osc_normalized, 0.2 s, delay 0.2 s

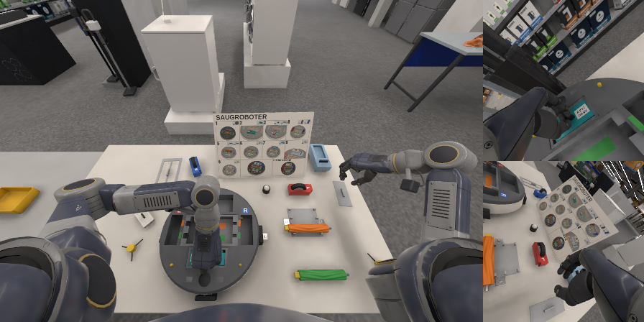R 411 -385 171, 0 0 -100, 71 70 0, 20, tips 15 29 124, 24 64 125, 6 64 125, -10 40 66, -22 39 59. L 179 106 97, -2 -1 -100, 100 -6 -2, 1, tips 16 -38 124, 24 -55 125, 8 -53 125, -10 -43 55, -22 -42 51. Base. Head 0 52. Camera 108 -1 666, 61 0 -79, 0 -100 0

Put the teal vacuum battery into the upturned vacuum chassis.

[0.000, 0.000, 0.000, 0.000, 0.000, 0.000, 0.59, 0.000, 0.000, 0.000, 0.000, 0.000, 0.000, 0.000, 0.000, 0.000, 0.000, 0.000, 0.000, 0.000, 0.000, 0.000, 0.003, 0.000, -0.031, 0.000, 0.000, 0.000, 1.00, 0.000, 0.000, 0.000, 0.000, 0.000, 0.000, 0.000, 0.000, 0.000, 0.000, 0.000, 0.000, 0.000, 0.000, 0.000, 0.000, 0.000, 0.000, 0.000, 0.000]
